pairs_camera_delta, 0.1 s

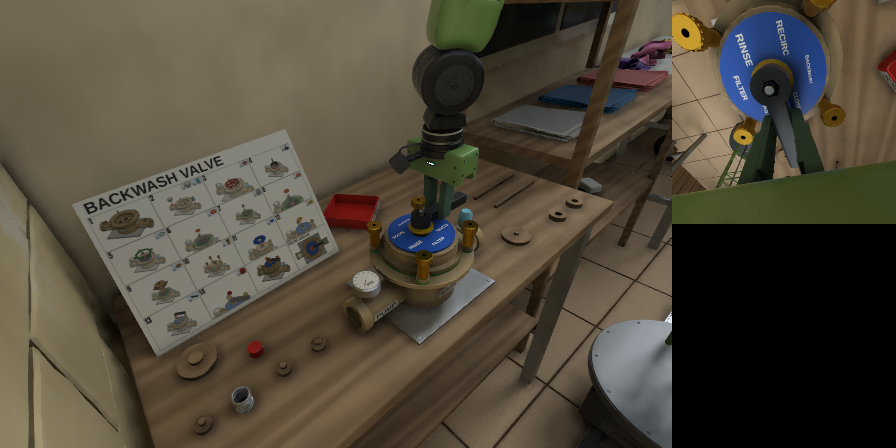R 187 -17 654, 11 82 57, -60 -40 69, 21. Base. Camera 529, -11 -81 -57

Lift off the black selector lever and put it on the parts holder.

position x=-2 y=-16 z=-11 grip=-9 | base forward=+0 left=+0 turn_left=+0.0
